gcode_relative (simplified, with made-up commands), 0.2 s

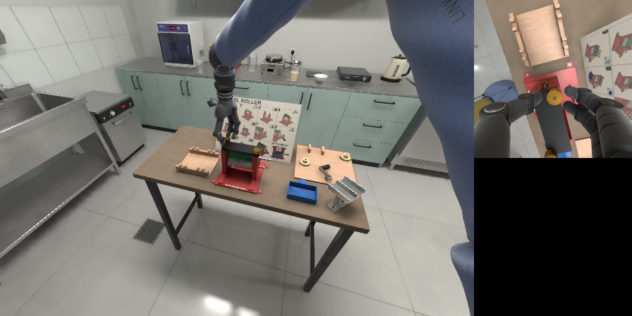R 843 72 194, 0 0 -100, 85 -53 0, 39, tips 0 -31 176, 15 30 178, -15 30 178. Base. Head 2 39. Camera 143 1 649, 77 3 -63, 4 -100 0

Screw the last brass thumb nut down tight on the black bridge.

G91 G1 X0.0 Y0.0 Z0.0 A0.0 B0.0 C0.0 S20.2
M100 (thumb) 0.0 11.5 1.1
M100 (index) 0.0 -11.4 0.9
M100 (middle) 0.0 -12.9 -0.1
